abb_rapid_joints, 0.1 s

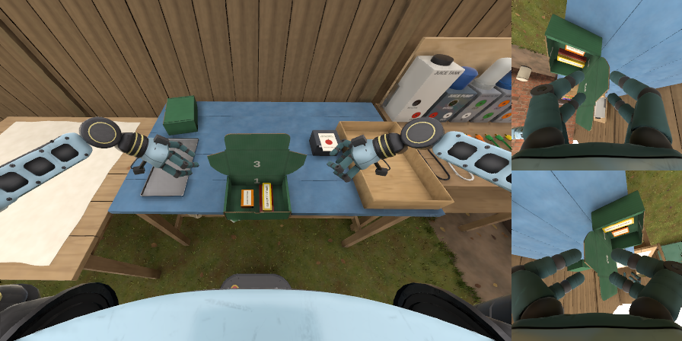R joints 76 81 -85 112 115 -53 -134, 457 -235 1017, 21 61 -76, -90 42 9, 33, tips 19 -25 109, 19 24 109, -19 25 109, -19 -25 109. L joints 48 76 -54 114 106 -57 -126, 461 212 1018, 21 -61 -76, 90 43 -9, 33, tips 19 25 131, 19 -24 131, -19 -25 131, -19 25 131. Torso joints 757. Base. Head 0 54. Camera 125 0 1447, 58 0 -81, 0 -100 0
T_ROB_R: MoveAbsJ [75.8,81.3,-85.4,112.5,115.3,-53.3,-134.2], vmax, fine, tool0;
T_ROB_R: g_MoveTo 32.9;
T_ROB_R: Set_thumb [18.6,-24.9,109.3];
T_ROB_R: Set_index [18.6,24.2,109.5];
T_ROB_R: Set_middle [-18.6,24.5,109.4];
T_ROB_R: Set_ring [-18.6,-24.8,109.5];
T_ROB_L: MoveAbsJ [47.7,76.0,-54.0,113.7,106.0,-57.4,-126.5], vmax, fine, tool0;
T_ROB_L: g_MoveTo 33.4;
T_ROB_L: Set_thumb [18.6,25.1,131.2];
T_ROB_L: Set_index [18.6,-24.5,131.0];
T_ROB_L: Set_middle [-18.6,-24.8,131.4];
T_ROB_L: Set_ring [-18.6,24.9,130.8];
Set_torso [756.6];
Set_base [0.0,0.0,0.0];
Set_head [0.0,54.3];

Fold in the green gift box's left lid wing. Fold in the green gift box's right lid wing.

T_ROB_R: MoveAbsJ [71.6,69.2,-84.3,100.4,121.8,-50.9,-150.1], vmax, fine, tool0;
T_ROB_R: g_MoveTo 33.1;
T_ROB_R: Set_thumb [18.6,-25.0,109.4];
T_ROB_R: Set_index [18.6,24.8,109.9];
T_ROB_R: Set_middle [-18.6,25.2,109.8];
T_ROB_R: Set_ring [-18.6,-25.0,109.6];
T_ROB_L: MoveAbsJ [46.9,66.6,-53.4,102.4,110.5,-59.1,-144.1], vmax, fine, tool0;
T_ROB_L: g_MoveTo 33.9;
T_ROB_L: Set_thumb [18.6,25.3,131.2];
T_ROB_L: Set_index [18.6,-25.5,130.8];
T_ROB_L: Set_middle [-18.6,-24.9,131.5];
T_ROB_L: Set_ring [-18.6,25.3,130.9];
Set_base [-0.1,0.0,0.0];
Set_head [0.1,54.3];
